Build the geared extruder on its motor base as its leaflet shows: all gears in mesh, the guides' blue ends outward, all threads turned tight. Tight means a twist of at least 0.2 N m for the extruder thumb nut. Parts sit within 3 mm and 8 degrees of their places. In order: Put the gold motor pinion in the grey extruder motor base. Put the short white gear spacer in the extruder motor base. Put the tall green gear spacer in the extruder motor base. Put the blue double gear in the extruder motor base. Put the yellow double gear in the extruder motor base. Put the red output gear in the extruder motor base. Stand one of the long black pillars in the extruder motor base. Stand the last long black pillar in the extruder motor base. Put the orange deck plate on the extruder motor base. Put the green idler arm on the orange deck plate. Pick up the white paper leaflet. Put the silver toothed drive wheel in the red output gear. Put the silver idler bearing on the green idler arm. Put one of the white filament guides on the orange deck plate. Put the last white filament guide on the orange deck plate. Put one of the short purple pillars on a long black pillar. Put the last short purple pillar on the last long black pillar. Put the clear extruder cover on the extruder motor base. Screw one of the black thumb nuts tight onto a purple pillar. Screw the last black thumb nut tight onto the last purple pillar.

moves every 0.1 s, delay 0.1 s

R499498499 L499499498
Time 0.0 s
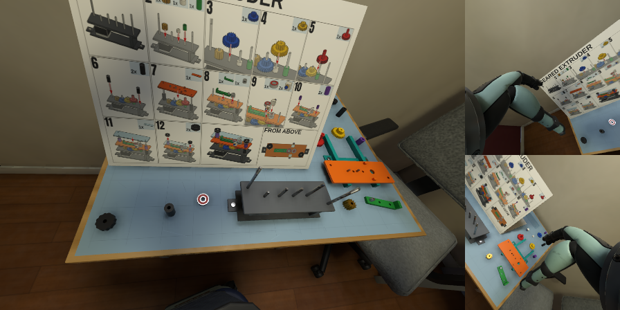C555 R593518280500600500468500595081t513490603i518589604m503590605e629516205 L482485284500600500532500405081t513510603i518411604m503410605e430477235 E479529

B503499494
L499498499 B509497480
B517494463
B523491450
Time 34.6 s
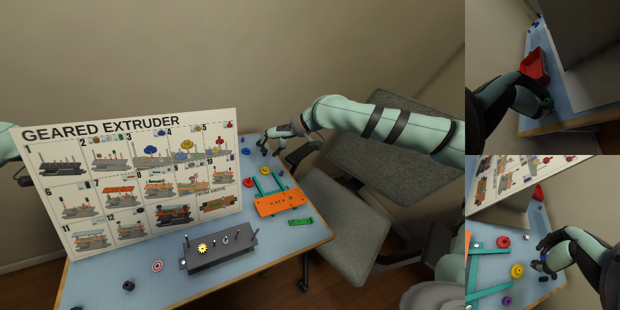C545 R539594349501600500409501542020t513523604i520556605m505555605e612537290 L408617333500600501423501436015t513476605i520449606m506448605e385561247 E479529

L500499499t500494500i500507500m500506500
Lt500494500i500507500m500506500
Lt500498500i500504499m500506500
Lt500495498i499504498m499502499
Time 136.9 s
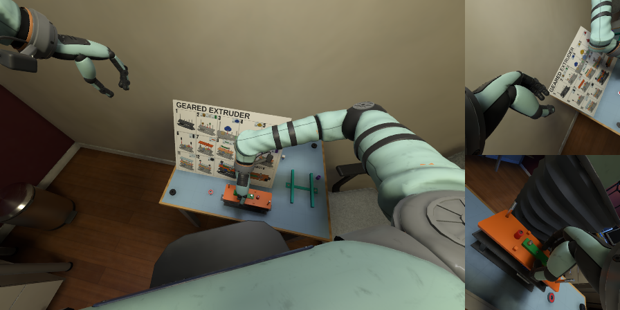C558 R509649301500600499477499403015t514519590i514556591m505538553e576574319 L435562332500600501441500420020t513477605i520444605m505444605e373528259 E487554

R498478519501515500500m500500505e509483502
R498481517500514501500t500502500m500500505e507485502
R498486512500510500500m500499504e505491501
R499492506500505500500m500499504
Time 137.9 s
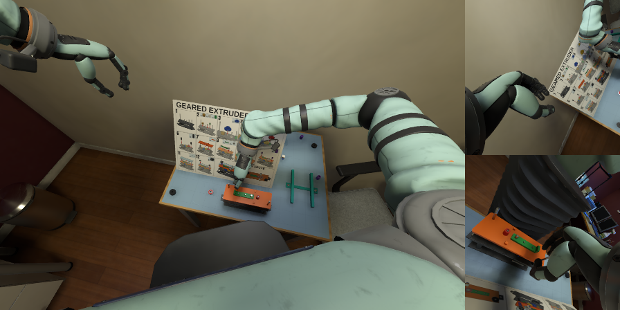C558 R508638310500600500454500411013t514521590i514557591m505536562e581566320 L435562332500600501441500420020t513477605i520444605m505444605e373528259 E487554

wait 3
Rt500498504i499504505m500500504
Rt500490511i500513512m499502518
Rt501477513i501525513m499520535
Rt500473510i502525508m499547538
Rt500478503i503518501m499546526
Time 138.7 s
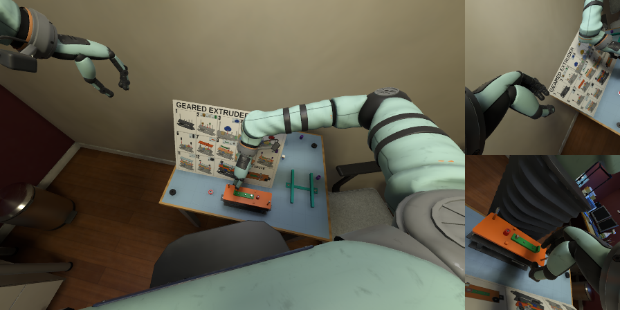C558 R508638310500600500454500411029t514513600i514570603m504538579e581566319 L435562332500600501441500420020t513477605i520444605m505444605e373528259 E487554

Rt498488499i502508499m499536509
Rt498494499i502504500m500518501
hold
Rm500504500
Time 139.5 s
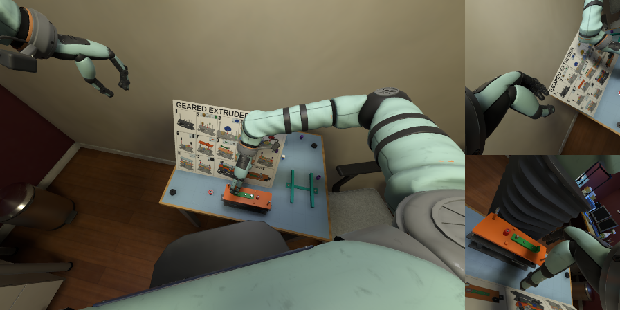C558 R508637310500600500454500411081t512492604i517586605m504589606e582564320 L435562332500600501441500420020t513477605i520444605m505444605e373528259 E487554

R499464509502514498500m500489500
R497461516504524498500t500508499m500489499
R497466520504530497500t500510500i500495499m500488500
R496472523504534495500t500514500i500492499m500488500e506471499
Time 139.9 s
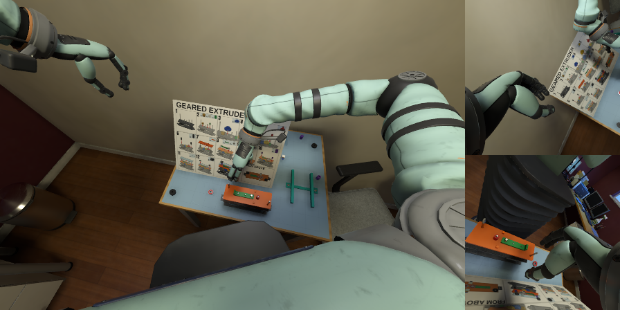C558 R507624315503600504436504423057t512506605i517575606m504576605e586555319 L435562332500600501441500420020t513477605i520444605m505444605e373528259 E487554

R495475524504535494500t500513500i500491499m500488500e502470500
R495475524503535495500t500510500i500490500m500488500e498471500
R496476525502536494500t500503500i500488500m500495500
R496477524501536494500t500502500i500495500m500495500
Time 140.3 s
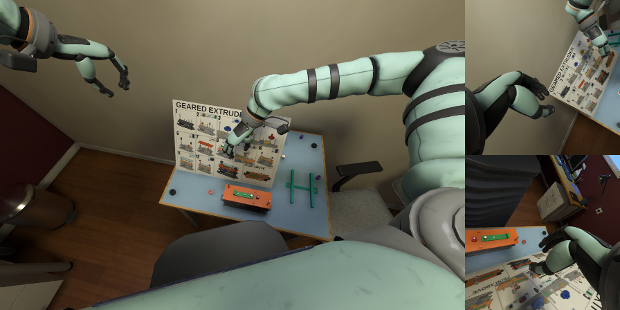C558 R505612326513599505407514467032t512520605i517566605m504562605e588542319 L435562332500600500441500420020t513477605i520444605m505444605e373528259 E487554

R495478524500536494500i500494500
R495480525500536493500t501503499i500499499
R496482526499535493500t500501500i500498500
R496483525498535494500t500503500i500498500m500499500
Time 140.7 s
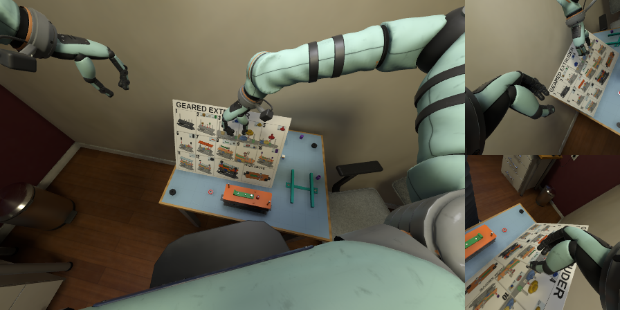C558 R503602339525597493407526527022t513522604i517558605m504557605e581528320 L435562332500600501441500420020t513477605i520444605m505444605e373528259 E487554

R496485526497536494500t500506498i500496499m500498499
R497486526496536495500t500499500i501499500m500499500
R497488525496536495500t500498500
R497490525495536495500e472487502
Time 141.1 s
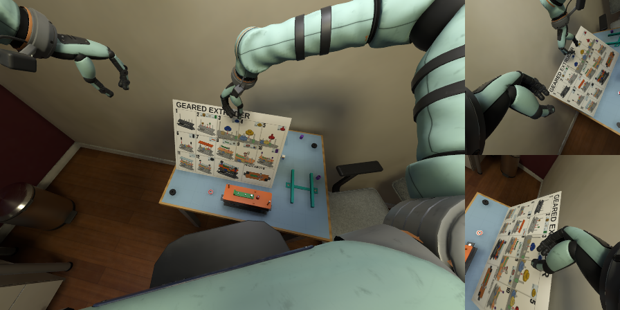C558 R502596350523593473437536569018t513525604i518555605m504556605e571521321 L435562332500600501441500420020t513477605i520444605m505444605e373528259 E487554

R498490526494536497500m500501500e473491502
R498491525494535498500e474495502
R499493525494534498500e475501503
R499496523495533499500e476505504
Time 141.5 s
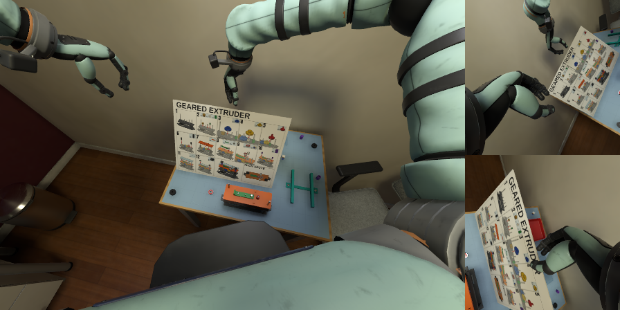C558 R500592362508589455484546587021t513522604i518556605m504557605e559518322 L435562332500600501441500420020t513477605i520444605m505444605e373528259 E487554

R499508515497523500500
R500517508499512500500
R502512503500505500500
hold
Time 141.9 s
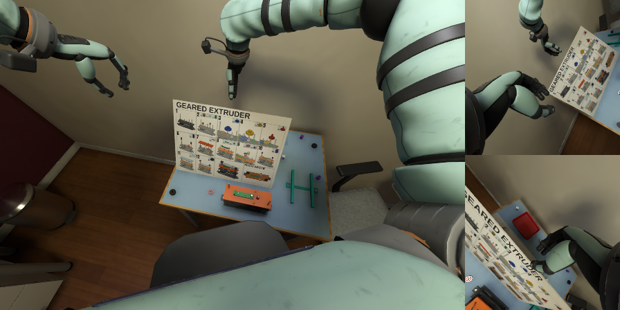C558 R499596367494587450510550586022t513522604i518556605m504557605e555521323 L435562332500600501441500420020t513477605i520444605m505444605e373528259 E487554

R501499498500500500500
hold
hold
R498507495t500502500i500498500m500497500
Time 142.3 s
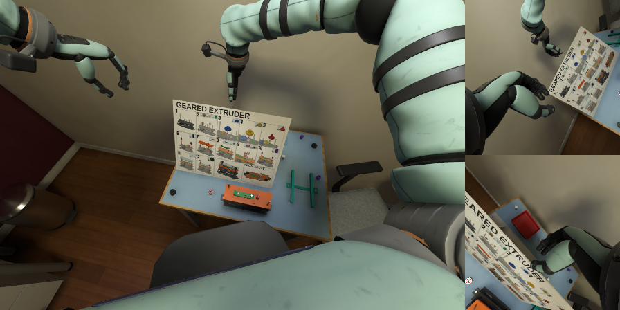C558 R499597368494586450511550586022t513522604i518556605m504557605e554522324 L435562332500600501441501420020t513477605i520444605m505444605e373528259 E487554

R495515491t500504500i500496500m500495500
R496519489t500504500i500495500
R497520487t500504500i500495500m500495500
R498518488t500504500i500495500m500495500
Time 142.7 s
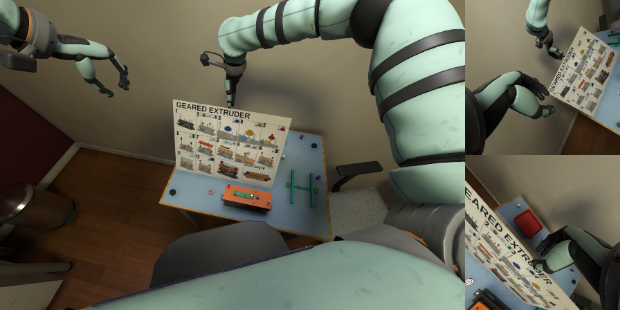C558 R498603365494586450511550586015t513525604i518553605m504553605e554524324 L435562332500600501441500420020t513477605i520444605m505444605e373528259 E487554

R499515489i500495500m500495500
R500508493t500504500i500495500m500495500
Rt500504500i500495500m500495500
R501499499t500504500i500495500m500495500
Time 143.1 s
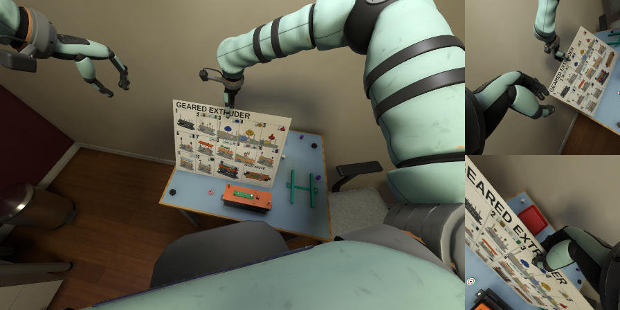C558 R496610361494587450511550586006t513529604i518548605m504548605e553526325 L435562332500600501441501420020t513477605i520444605m505444605e373528259 E487554

Rt500499500m500499500
Rt501511496i499493497m500497498
Rt503527486i498483490m500493495
Rt506539474i497475483m501488492
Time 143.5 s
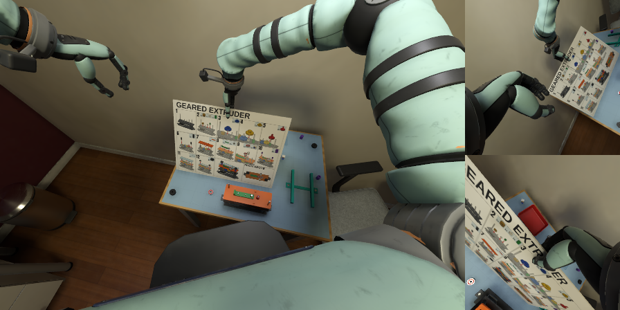C558 R496610361494586450511550586000t513532604i518543605m503543604e553527325 L435562332500600501441500420020t513477605i520444605m505444605e373528259 E487554

hold
Rt506536476i498475484m502488493
hold
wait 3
R501495495
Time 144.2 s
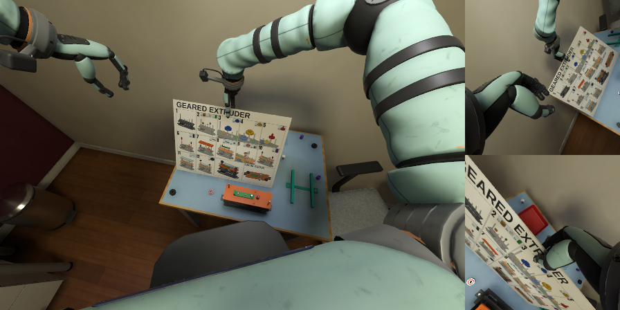C558 R496610361494587450511550586000t513534603i517543605m502542604e553526325 L435562332500600501441501420020t513477605i520444605m505444605e373528259 E487554

R500492490
R498491486
R497489485
R498488486
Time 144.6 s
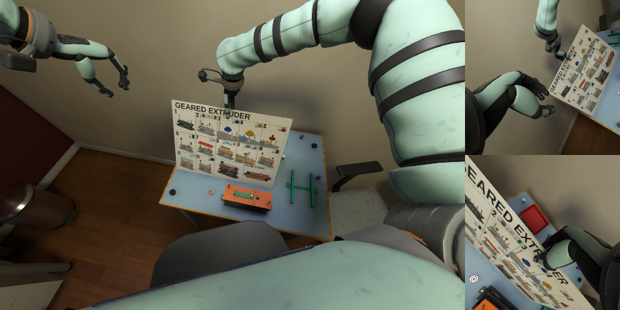C558 R496608357494587451511550586000t513534603i517543605m502542604e554524324 L435562332500600500441500420020t513477605i520444605m505444605e373528258 E487554

R498488487
R499487491e499491497
R501485496e499491497
R501482498
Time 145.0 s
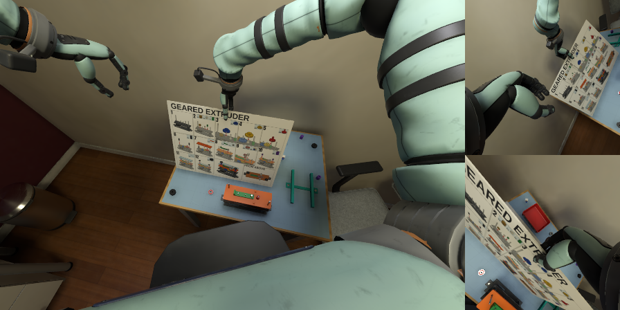C558 R495603352494587451511550586000t513533603i517543605m502542604e554519322 L435562332500600501441500420020t513477605i520444605m505444605e373528259 E487554

R503480499500501500500
R514483498500503500500
R526488497500504500500
R536492496499506500500
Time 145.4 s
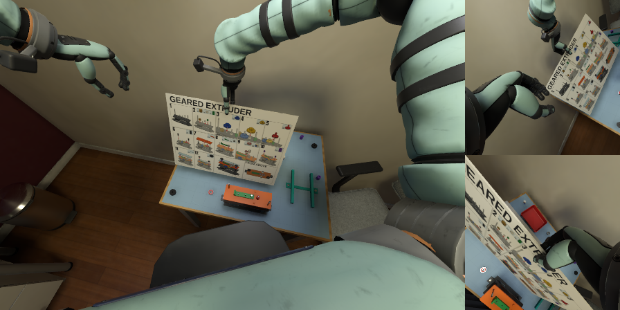C558 R497597352493587451513549586000t513533603i517543605m502542604e558514320 L435562332500600501441501420020t513477605i520444605m505444605e373528259 E487554

R543493496499507500500t505536476
R548493495500508500500
R551493494500508500500
R551493493499508499500
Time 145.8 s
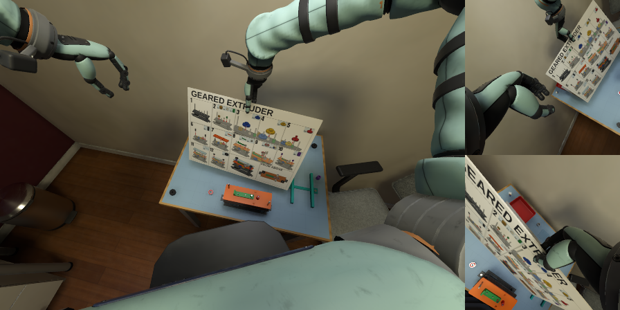C558 R515594350487587452521549584000t513533603i517543605m502542604e573510316 L435562332500600501441501420020t513477605i520444605m505444605e373528258 E487554

R551492492499509499500
R551493490499508500500
R551494488499508500500e542507475
R550494486499508499500e541510472
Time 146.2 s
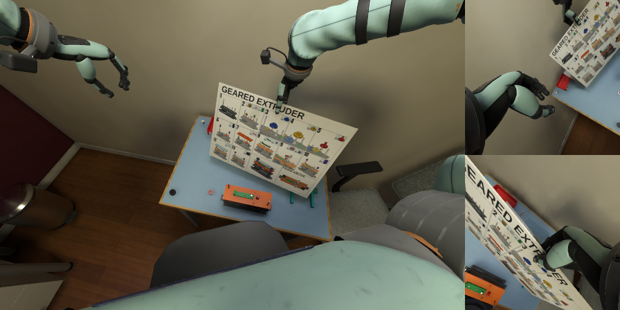C558 R540591346480587454533550580000t513533603i517543605m502542604e597510303 L435562332500600501441501420020t513477605i520444605m505444605e373528259 E487554

R550494485500507499500e540514469
R549494483500507499500e538514465
R548493481499507499500
R548494479499506500500t504536476m502488492
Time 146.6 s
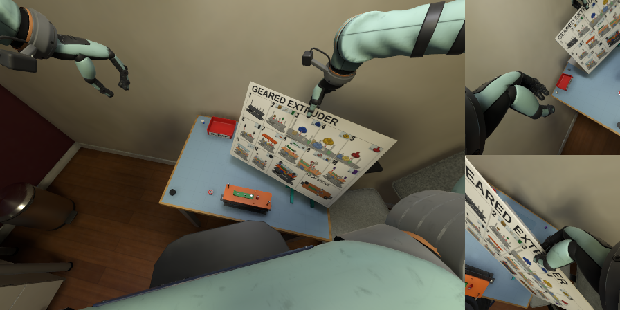C558 R558590341476587457541549577000t513533603i517543605m502542604e610515291 L435562332500600501441500420020t513477605i520444605m505444605e373528259 E487554

R547494478499505500500
R547494478499506499500
R547494478499506499500
R546495478499506499500
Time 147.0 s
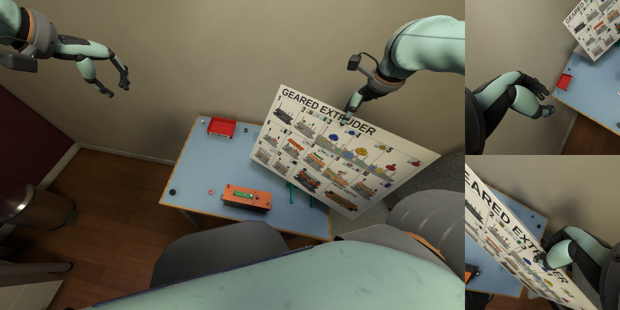C558 R579588332471587459548550572000t513533603i517543604m504543604e623524271 L435562332500600501441500420020t513477605i520444605m505444605e373528259 E487554

R544495478499506499500
R541494480500505499500
R536495482500504499500
R531496485499504499500
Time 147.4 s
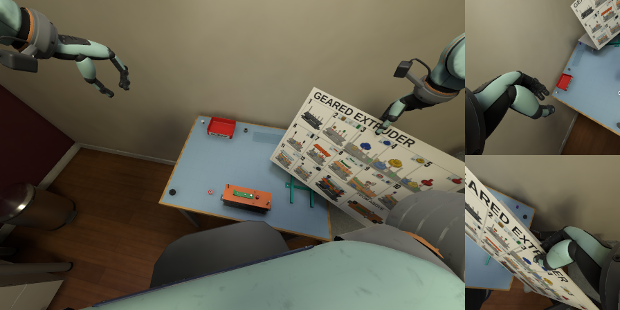C558 R598587323468587462554550568000t512533603i518542604m504543604e627533253 L435562332500600501441500420020t513477605i520444605m505444605e372528259 E487554

R526495488499503500500
R520496490499503500500
R515496492
R508497495
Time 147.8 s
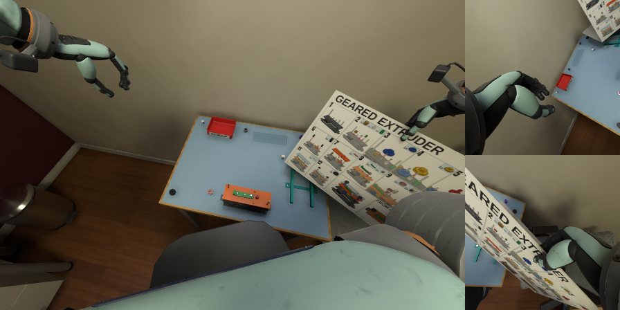C558 R610586317466587463558550564000t512533603i518542604m504543604e627536245 L435562332500600500441500420020t513477605i520444605m505444605e372528259 E487554

hold
hold
hold
hold
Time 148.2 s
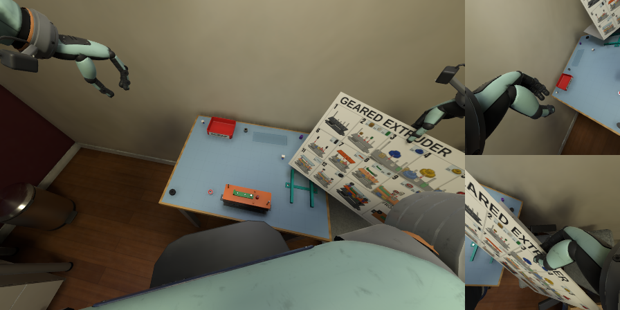C558 R613586316466587463558550564000t512533603i518542604m505543604e627536244 L435562332500600500441500420020t513477605i520444605m505444605e372528259 E487554

hold
R497497498
hold
hold
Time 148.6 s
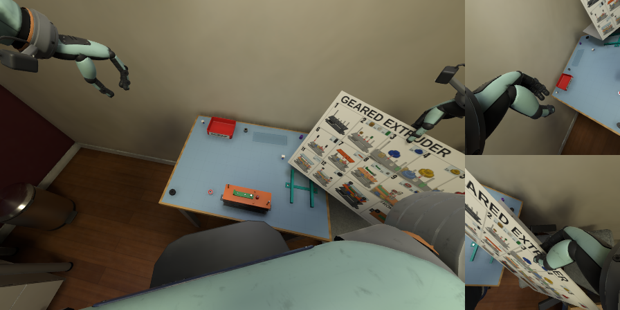C558 R612586316466587463558550564000t512533603i518542604m505543604e627536244 L435562332500600500441500420020t513477605i520444605m505444605e372528259 E487554

R499498499
hold
hold
B500501495
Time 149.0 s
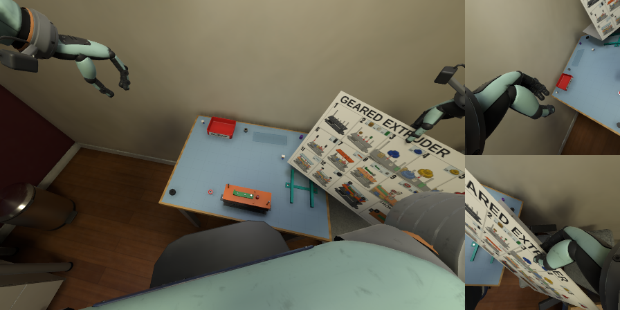C558 R612586316466587463558550564000t512533603i518542604m505543604e627536244 L435562332500600500441500420020t513477605i520444605m505444605e372528259 E487554

B500502485
B500502474
B501503464
B501505455
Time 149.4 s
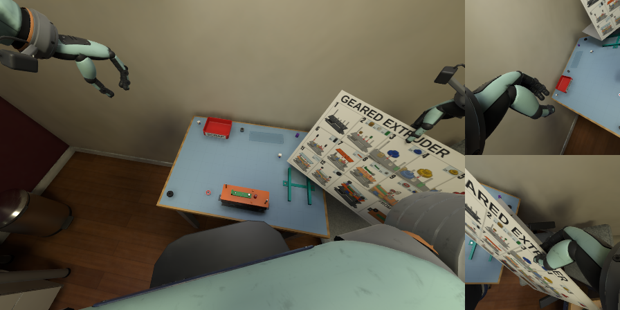C558 R612586316466587463558550564000t512533603i517542604m505543604e628536244 L435562332500600500441500420020t513477605i520444605m505444605e373528259 E487554

B501506447
B501506440
B501506433
B501507428
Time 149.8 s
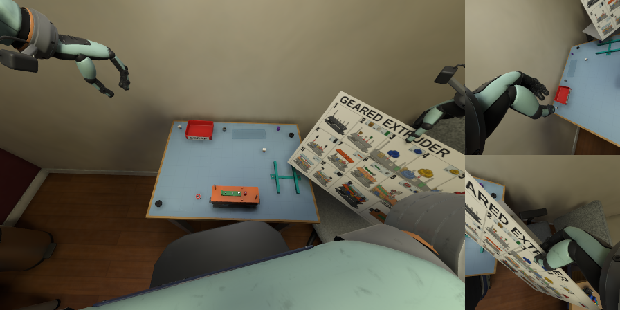C558 R612586316466587463558550564000t512533603i517542604m505543604e628536240 L435562332500600500441500420020t513477605i520444605m505444605e373528263 E487554

B501508425
B501508424
B501508423
B501508425
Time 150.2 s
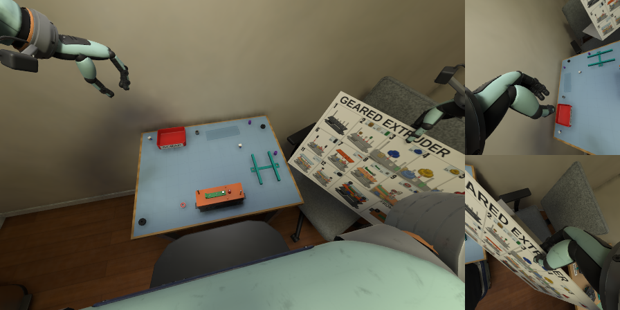C558 R612586316466587463558550564000t512533603i518542604m505543604e627536244 L435562332500600500441500420020t513477605i520444605m505444605e372528259 E487554

B501507427
B502507431
B501506437
B501506443
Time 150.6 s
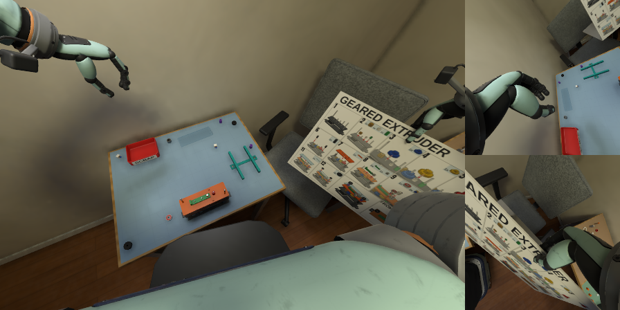C558 R612586316466587463558550564000t512533603i518542604m505543604e627536244 L435562332500600500441500420020t513477605i520444605m505444605e372528260 E487554

B501505451
B501504460
B500503470
B500502480
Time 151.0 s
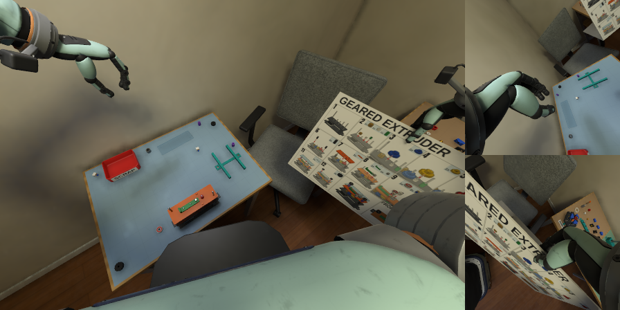C558 R612586316466587463558550564000t512533603i518542604m505543604e627536244 L435562332500600500441500420020t513477605i520444605m505444605e373528259 E487554

B500501490
hold
hold
Rt506536476i498476485m500487492
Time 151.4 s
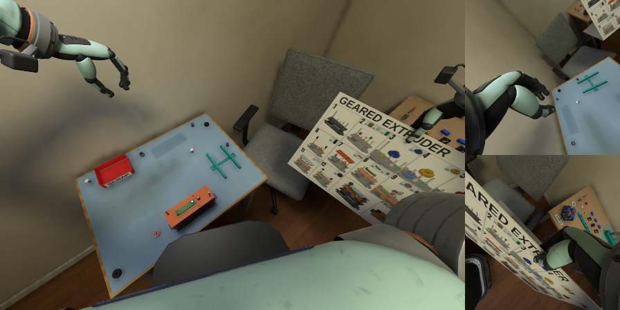C558 R612586316466587463558550564000t512533603i517542604m505543604e627536244 L435562332500600500441500420020t513477605i520444605m505444605e372528259 E487554

Lt500502500i500497500m500501499
Lt500510502i499488502m499510492
Lt500522501i497476501m499518478
Lt500529499i494472499m500517466
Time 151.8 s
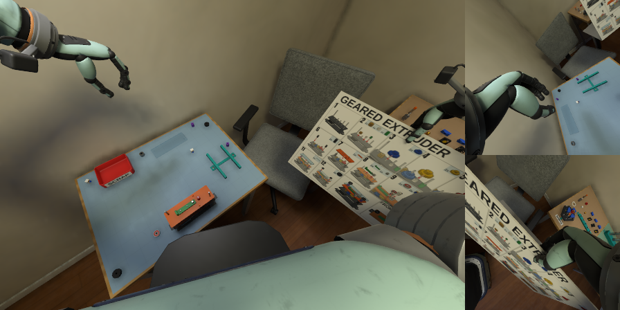C558 R612586316466587463558550564000t513533603i517543605m503543604e627536244 L435562332500600500441500420023t513479605i520441606m505447603e372528259 E487554

Lt500525497i494478496m501509466
Lm501501479
Li498495498m501500490
hold
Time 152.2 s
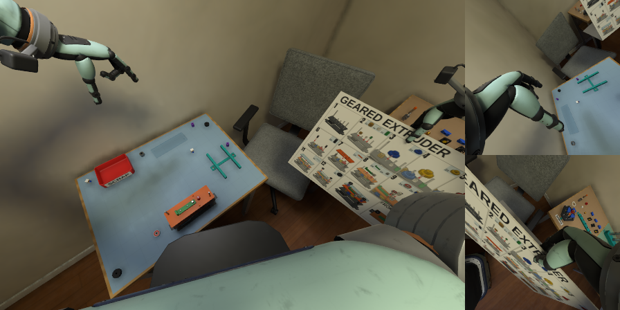C558 R612586316466587463558550564000t512533603i517543604m503543604e627536244 L435562332500600501441500420058t513508604i514413604m505463566e372528259 E487554

hold
hold
hold
L498501499i499502501
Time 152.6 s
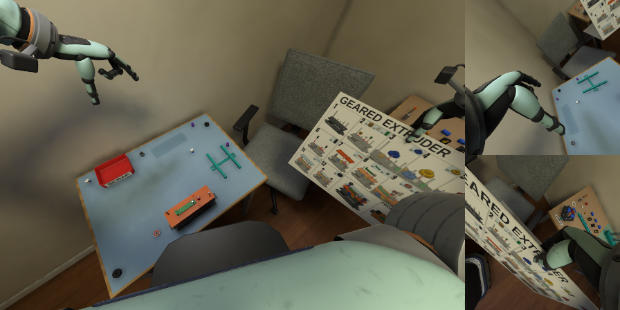C558 R612586316466587463558550564000t512533603i517543604m503543604e627536244 L435562332500600501441500420061t512510603i513411603m505464563e372528259 E487554

L494512502500497500500t500494501i499512502
L489525505500493500500t500489501i499517501
L484537507500489500500t500487501i500514501
L480544509500487500500t500487500i500511500
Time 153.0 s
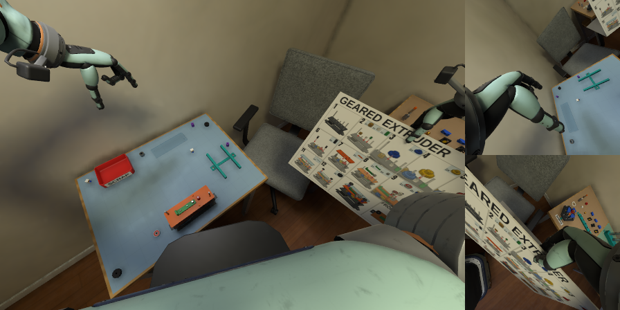C558 R612586316466587463558550564000t513533603i517543604m503543604e627536244 L433568334500600500445500417051t513506604i512421606m505464563e372530259 E487554

L479547510500487500500t500488500i500511500
L480547510501487500500t500487500i500507500
L481547510501487500500t500494500i500505500
L480547511500487500500t500497500i500503500
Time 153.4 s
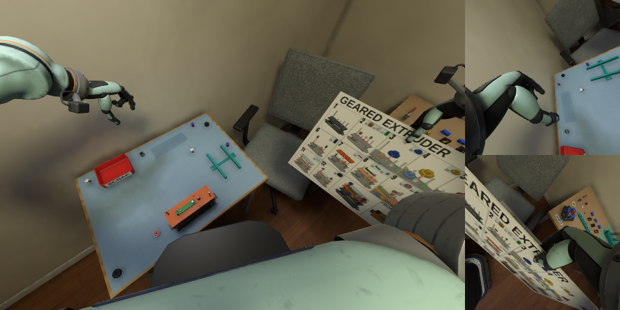C558 R612586316466587463558550564000t512533603i517543604m503543604e627536244 L424589339500600500463500407029t513491604i512435605m505464563e370539259 E487554

L480547511500487500500t500498500
L480548510501487500500t500497500
L480548510501487501500t500499500i500503500
L480547511501486501500t500494499i501508499m500500499
